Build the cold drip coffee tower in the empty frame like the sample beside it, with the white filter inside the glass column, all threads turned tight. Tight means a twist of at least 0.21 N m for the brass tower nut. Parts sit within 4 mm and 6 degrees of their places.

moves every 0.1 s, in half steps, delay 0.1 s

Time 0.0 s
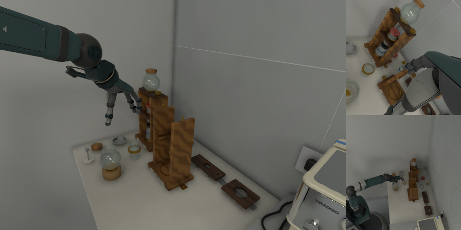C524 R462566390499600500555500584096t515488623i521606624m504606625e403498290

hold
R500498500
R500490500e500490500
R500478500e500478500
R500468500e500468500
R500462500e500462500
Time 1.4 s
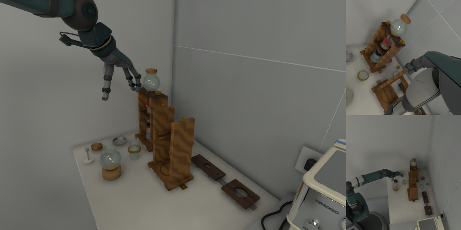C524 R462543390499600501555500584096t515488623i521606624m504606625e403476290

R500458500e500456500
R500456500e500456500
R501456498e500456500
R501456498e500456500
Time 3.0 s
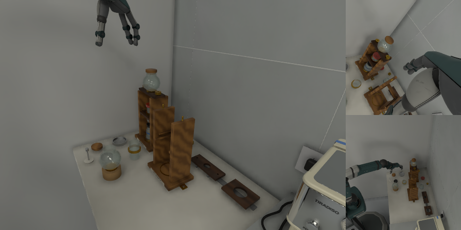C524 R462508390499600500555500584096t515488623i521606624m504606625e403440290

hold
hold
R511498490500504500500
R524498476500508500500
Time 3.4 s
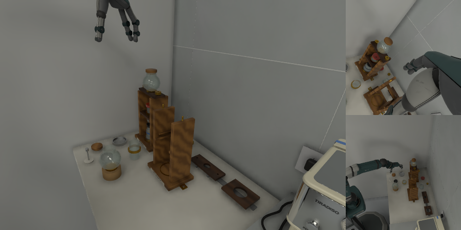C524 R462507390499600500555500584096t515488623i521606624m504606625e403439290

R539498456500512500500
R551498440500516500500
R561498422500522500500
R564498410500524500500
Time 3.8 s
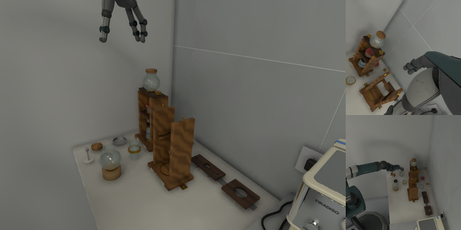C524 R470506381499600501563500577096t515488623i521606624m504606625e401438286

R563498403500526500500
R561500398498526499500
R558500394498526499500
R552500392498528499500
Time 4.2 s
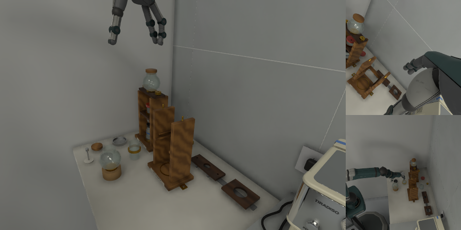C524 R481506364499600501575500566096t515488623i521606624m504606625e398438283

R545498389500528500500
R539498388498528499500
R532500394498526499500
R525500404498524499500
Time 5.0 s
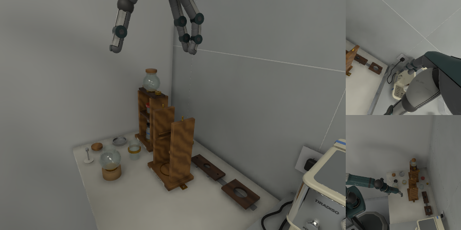C524 R493506328500600501592500538096t515488623i521606624m504606625e388439278

hold
hold
hold
hold
B504500500
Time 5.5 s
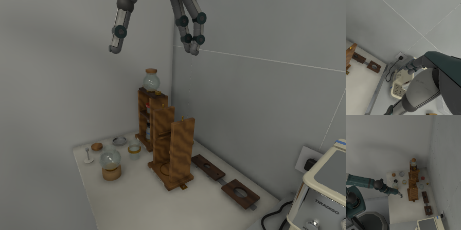C524 R494506327500600501593500538096t515488623i521606624m504606625e388439278

B516500500
R502500501 B532500500
B546500500
B553500499
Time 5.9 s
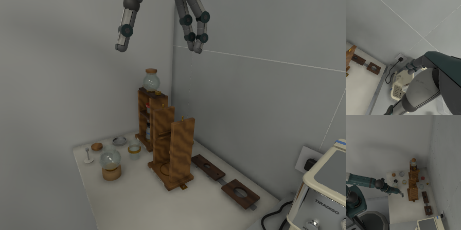C524 R497506331500600501593499538096t515488623i521606624m504606625e391439283

B554500499
B548500500
B535500500
B518500500
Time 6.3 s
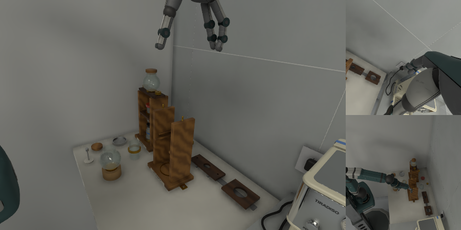C524 R511506351500600500593500538096t515488623i521606624m504606625e405439304

B506500503
B502500512
B504500523
R502502505 B508500535
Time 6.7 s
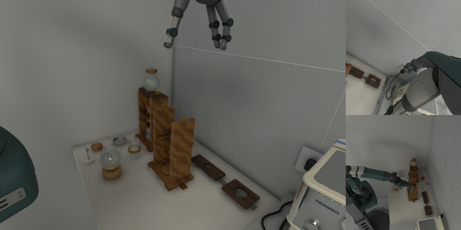C524 R511506354500600501592500539096t515488623i521606624m504606625e406439305

B511500545
R499500502 B513501554
B515501562
B517501569
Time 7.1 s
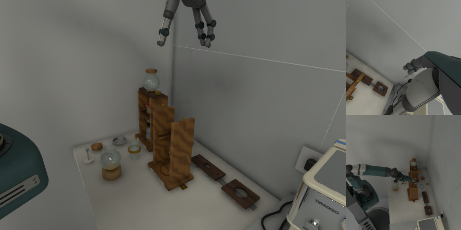C524 R506506370500600501587500550096t515488623i521606624m504606625e407439309

B518501574
B519501579
B520502582
B520502584
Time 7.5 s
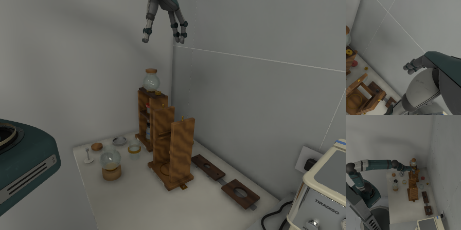C524 R489506399500600501573500569096t515488623i521606624m504606625e408439317

R499500502 B520502583
B519502580
B519502577
B518501573
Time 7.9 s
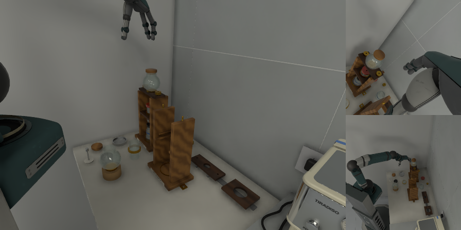C524 R469506421500600501556500583096t515488623i521606624m504606625e407439322

B516501566
B514501560
B512501551
B510501541
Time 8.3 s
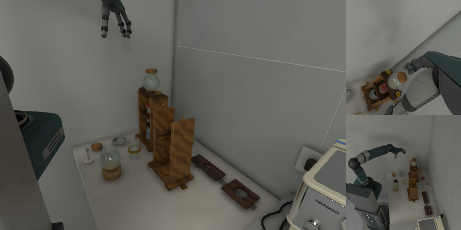C524 R444506438499600501537500593096t515488623i521606624m504606625e405439329

R500500500 B507501531
B505501520
R501498498 B502501509
R503500499
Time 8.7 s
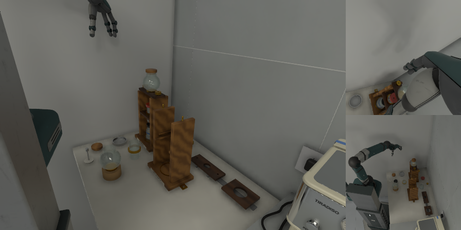C524 R434506443499600500530500595096t515488623i521606624m504606625e404439330

hold
hold
hold
R499514502t500504501i500496501m500495500 B500500500
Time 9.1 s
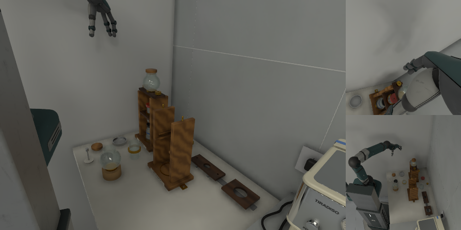C524 R434506443500600500530500595096t515488623i521606624m504606625e404439330

R500530504501498498500
R501556507499496497500i500495501m500495500
R501576512500494496500t500505501i500497501m500499500
R501594513500494496500t500513502i500492501m500497500
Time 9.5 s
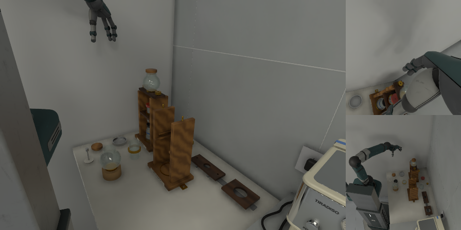C524 R435515444501600500528500596094t515492624i521601625m504601625e405438334

R501604513500492496500t500501500i500499500m500499500
R501610513500492496500i500501499m500499500
R500610515500492496500
R500610515501492494500
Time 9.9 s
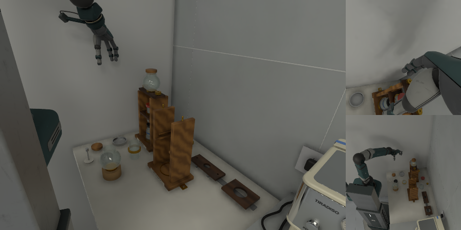C524 R435536446504600500523499597089t515495625i521598626m504600625e409438347

R501608513501492494500
R501608513501492494500
R502610514500492496500
R501610513500492496500
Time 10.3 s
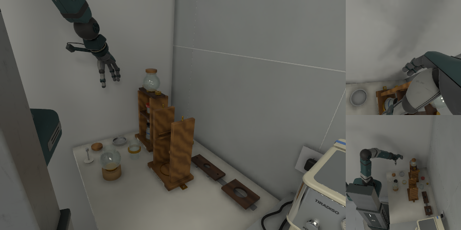C524 R435559450508600500517498599091t515494624i521599625m504600625e415442366

R501610513500492496500
R501608513501492494500
R501610513501492494500
R502610514501492494500
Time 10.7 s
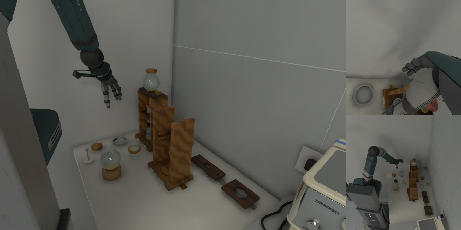C524 R436582452512599500511499599091t515494624i521599625m504600625e420453387

R502610514500494496500
R500608515500494496500
R498606514501492494500
R498600514501492494500
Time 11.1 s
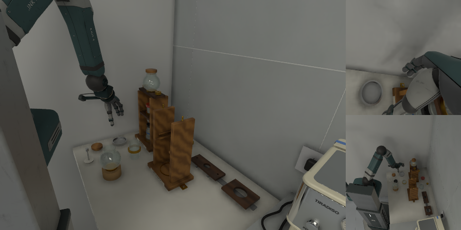C524 R436605455515599500506499600091t515494624i521599625m504600625e424470405

R499586513500494496500
R498564510502496496500
R497542507501496498500
R498520504
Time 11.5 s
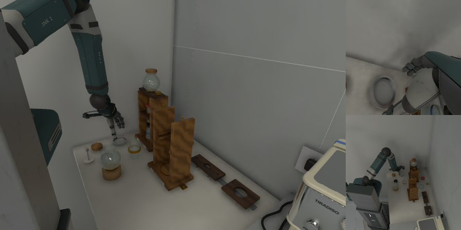C524 R436621458518598501502498600091t515494624i521599625m504600625e426483413

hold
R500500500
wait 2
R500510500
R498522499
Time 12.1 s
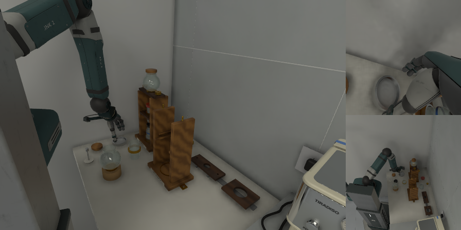C524 R436623458519598501501498600091t515494624i521599625m504600625e426485414

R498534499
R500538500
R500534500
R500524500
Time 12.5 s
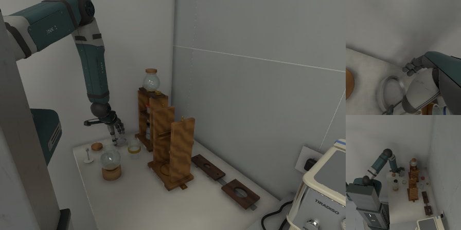C524 R436630458519598501501499600092t514493624i521599625m504600625e426491416

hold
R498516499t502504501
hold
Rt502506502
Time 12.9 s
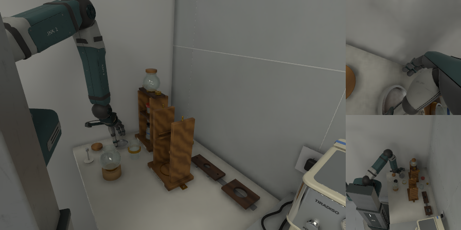C524 R436631458518598499501500600095t514490623i521599625m504600625e427491416

R494512499t502506502
R494504499t502507502
R494492499
R493474501t502506502
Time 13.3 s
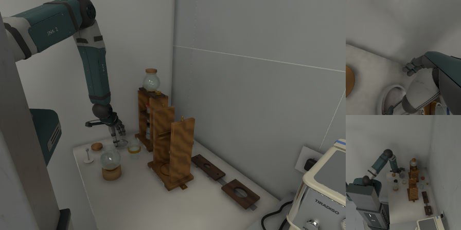C524 R437630458518598499501501600092t515493624i521599625m504600625e427490416

R493458501
R496458500t500499500
R498470499t499497499
R500484500
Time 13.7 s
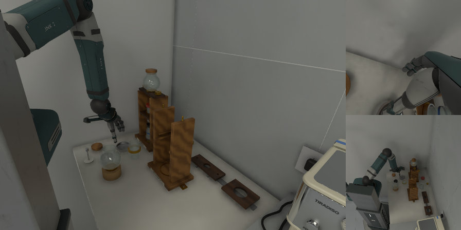C524 R436623458519598501501499600088t517497626i521599625m504600625e426485414

Rt499498499
hold
hold
R507502490500502500500
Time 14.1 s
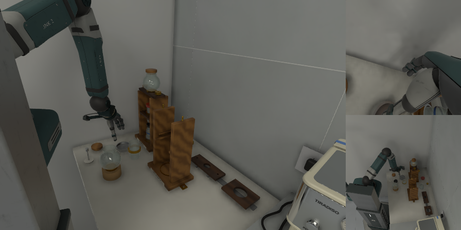C524 R436621458519598501501498600091t515494624i521599625m504600625e426483413

R515502476500504500500
R527504459500508500500
R533506451500512500500
R531506455500510500500
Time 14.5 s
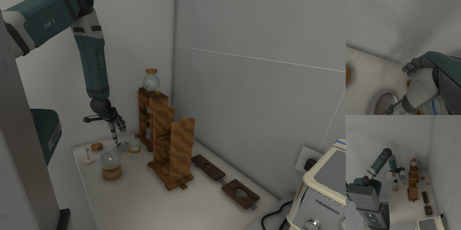C524 R440622451519598500506498600091t515494624i521599625m504600625e429483412

R524504467500508500500
R513502482
hold
hold
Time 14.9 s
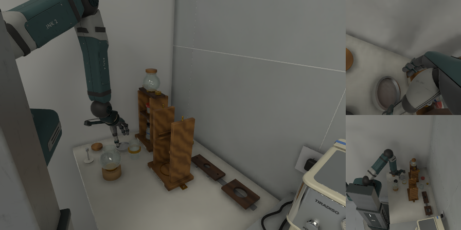C524 R443623446519598500510498599091t515494624i521599625m504600625e432483411

hold
R502510501
R501522498
R501534498
R500540500
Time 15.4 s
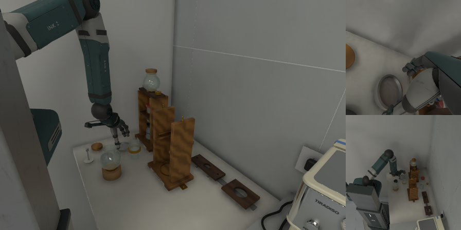C524 R444627446519598500510498599091t515494624i521599625m504600625e433487413

R500536500
R500524500
R500512500
hold
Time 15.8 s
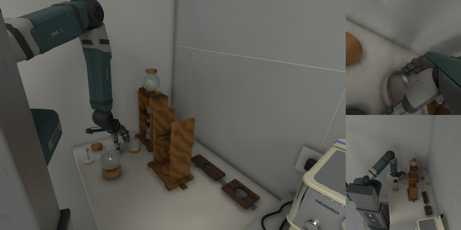C524 R444632446519598500510498599091t515494624i521599625m504600625e434492415

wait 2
Rt500505500i500494500m500495500
hold
Rt500505500i500494500m500495500
Rt500504500i500495500m500495500
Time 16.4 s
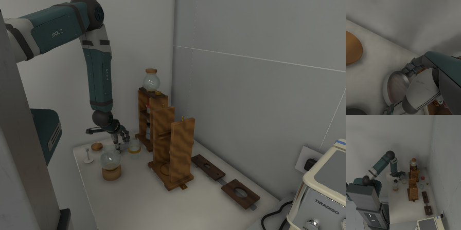C524 R444632446519598500510498599081t515499625i521593625m504595625e434492415

Rt500505500i500494500m500495500
Ri500494500m500495500
Rt500504500i500494500m500495500
Rt500501500i500499500m500495500
Rt500499500m500495500
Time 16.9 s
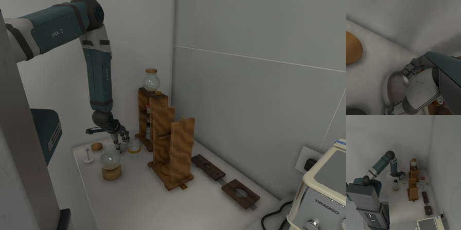C524 R444632446519598500510498599070t515503624i521587625m504589625e434492415

Rt500501500i500499500m499500500
Rt500507500i500495500m500499500
Rt500513500i500492500m500498499
Rt500515500i500490500m501496499
hold
Rt500515500i499490500m500494500
hold
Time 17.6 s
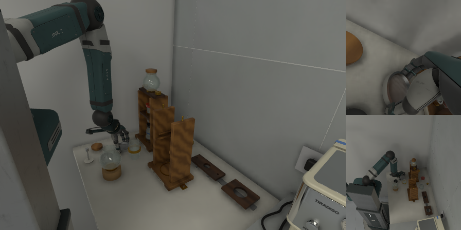C524 R444632446519598500510498599068t515504624i521586625m504587625e434492415

hold
hold
R500486500
R501468498500500500500
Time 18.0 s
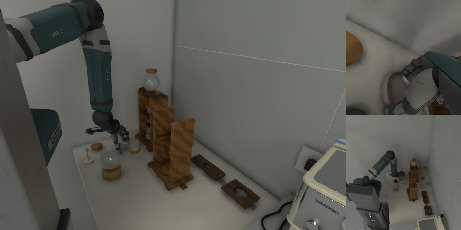C524 R443632446519598500510498599067t515504624i521586625m504587625e434491414

R501448494
R504434486500502500500
R507422475498504499500
R513420462498504499500
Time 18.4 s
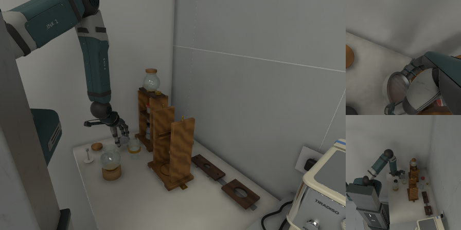C524 R444619444519598499511499599067t515504624i521586625m504587625e432479408

R520430454498508499500
R529446449497512501500
R540462444497514501500
R551474435498518499500
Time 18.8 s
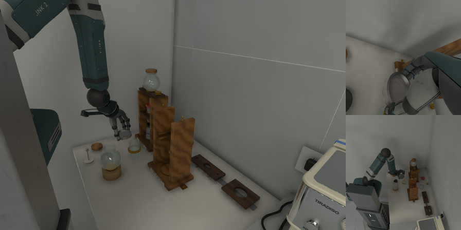C524 R449607433519598497519500598067t515504624i521586625m504587625e434467398

R560488424498524499500
R565498417497528501500
R563512418496526500500
R556522424498524499500
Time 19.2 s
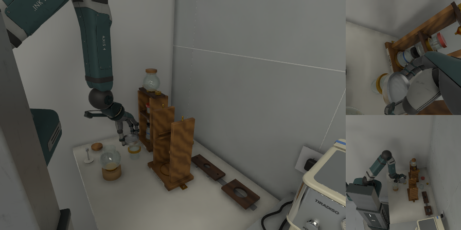C524 R461606418517598492536501593067t515504624i521586625m504587625e443465391

R543538427498524499500
R536548429500522500500
R532550429500522500500
R531546431501522498500
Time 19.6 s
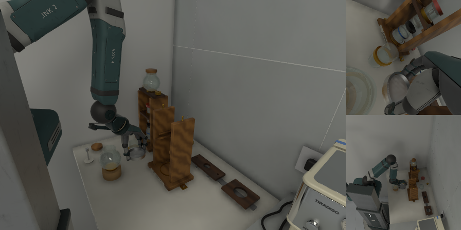C524 R469615403516598489551501586067t515504624i521586625m504587625e457474389

R538534440503524499500
R546522450503524499500
R545512463503520497500
R536506474502514496500
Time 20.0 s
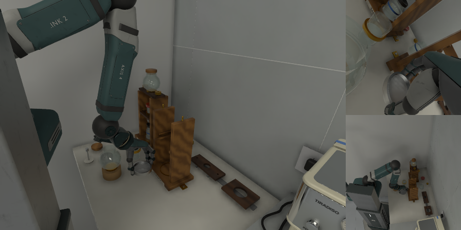C524 R477620393515598489564499577067t515504624i521586625m504587625e467482384

R521502487501508498500
hold
hold
hold
R508502506
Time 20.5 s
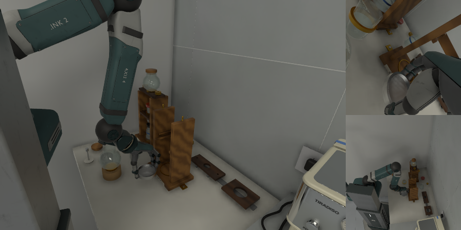C524 R480621391515598489567498575067t515504624i521586625m504587625e469482382

R520506513
R533510524
R545514531
R554516537
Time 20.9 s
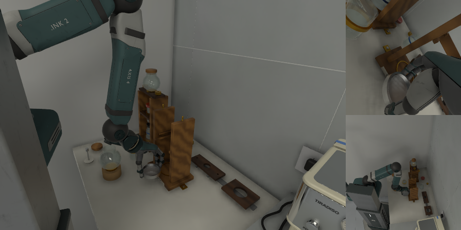C524 R486623396515598489567498575067t515504624i521586625m504587625e469483383

R556516540
R555510540
R552506536
R542504528
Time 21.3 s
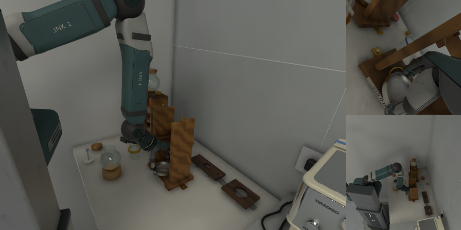C524 R497626404515598489567499575067t515504624i521586625m504587625e470485383

R529506519
R515512511
R506516505
hold
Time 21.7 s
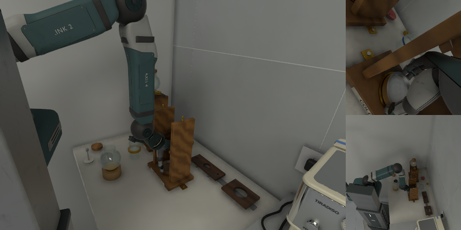C524 R502628406515598489567498575067t515504624i521586625m504587625e471488384

R500504500
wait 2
R500500500t501511500i500493500m501496500
Rt500504500i500498500m500499500
R500500500t500499500i500501500m500501500
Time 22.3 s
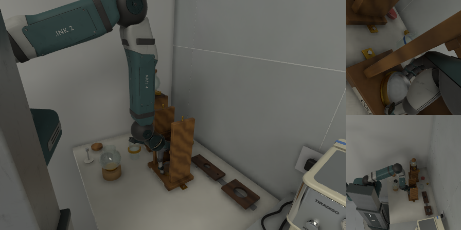C524 R502628406515598489567498575068t515504624i521586625m504587626e471488384

R500498500t500497500i500503500m500503500
Rt500495500i500505500m500505500
R498494499t500490500i500513500m500512500
R495486496t500493500i500511500m500509500
R488476492t500497500i500506500
